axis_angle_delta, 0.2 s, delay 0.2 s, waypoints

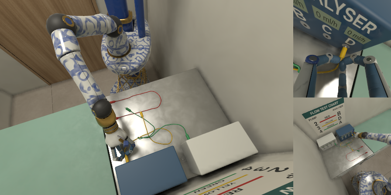R 725 90 42, 63 26 -73, 33 -94 -5, 1, tips 0 -14 133, 8 6 132, -1 2 132. Base. Camera 761 218 731, -43 -4 -90, 0 100 -4

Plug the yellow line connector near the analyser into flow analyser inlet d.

position: 0.2 0.1 0.5; rotation: 0.40 -0.92 0.00 5.7; gripper: 0.0; thumb: 0.0 1.3 -0.9; index: -1.5 -1.0 -1.4; middle: 1.5 -1.0 -1.5
base: 0.0 0.0 0.0
